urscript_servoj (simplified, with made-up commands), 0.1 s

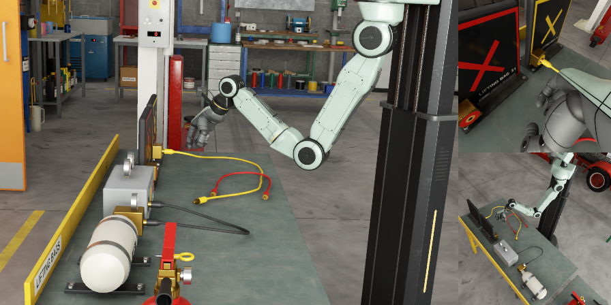R joints 48 18 111 -2 -99 53, 485 -407 113, 40 23 -89, -3 -97 -26, 19, tips 22 29 128, 23 83 130, 8 52 89, -13 48 80. Torso joints 636. Base. Camera 1217 1474 632, -41 -88 -25, -91 41 5
servoj([0.8459, 0.3130, 1.9406, -0.0399, -1.7270, 0.9167])
rq_move(212)
set_thumb([0.022, 0.029, 0.128])
set_index([0.023, 0.083, 0.130])
set_middle([0.008, 0.052, 0.089])
set_ring([-0.013, 0.048, 0.080])
set_torso([0.636])
set_base([0.000, 0.000, 0.0000])

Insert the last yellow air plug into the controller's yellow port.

servoj([0.7674, 0.1923, 2.0730, -0.0520, -1.6812, 0.8685])
rq_move(213)
set_index([0.023, 0.084, 0.130])
set_base([0.000, 0.000, -0.0003])
